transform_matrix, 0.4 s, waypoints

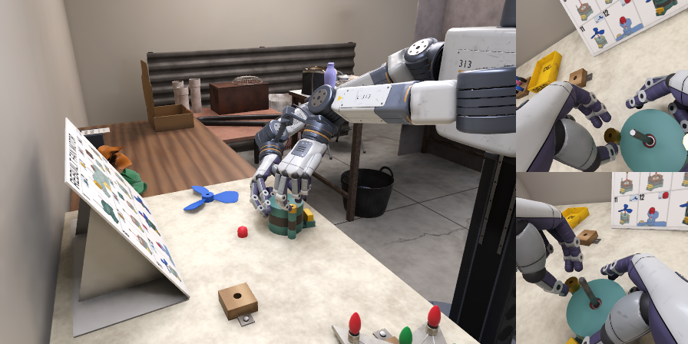R 581 -112 63, -21 77 -60, 96 26 0, 96, tips 15 -10 124, 23 104 125, 7 105 126, -10 40 65, -21 38 59. L 589 -57 95, 0 0 -100, -93 -37 0, 28, tips 15 -26 125, 23 -69 126, 6 -68 126, -10 -40 66, -21 -39 59. Base. Camera 942 578 462, -36 -85 -38, -92 40 -2
right matrix: -0.160 0.965 -0.208 0.581 0.582 0.262 0.770 -0.112 0.797 0.003 -0.604 0.063; gripper: 0.096; thumb: 0.015 -0.010 0.124; index: 0.023 0.104 0.125; middle: 0.007 0.105 0.126; ring: -0.010 0.040 0.065; little: -0.021 0.038 0.059
left matrix: 0.373 -0.928 -0.001 0.589 -0.928 -0.373 0.002 -0.057 -0.002 0.000 -1.000 0.095; gripper: 0.028; thumb: 0.015 -0.026 0.125; index: 0.023 -0.069 0.126; middle: 0.006 -0.068 0.126; ring: -0.010 -0.040 0.066; little: -0.021 -0.039 0.059
base: 0.000 0.000 0.000

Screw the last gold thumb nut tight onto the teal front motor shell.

right matrix: -0.161 0.965 -0.209 0.581 0.581 0.264 0.770 -0.110 0.798 0.002 -0.603 0.063; gripper: 0.087; thumb: 0.015 -0.002 0.124; index: 0.023 0.098 0.126; middle: 0.006 0.101 0.126; ring: -0.010 0.040 0.066
left middle: 0.006 -0.069 0.126; ring: -0.010 -0.040 0.065
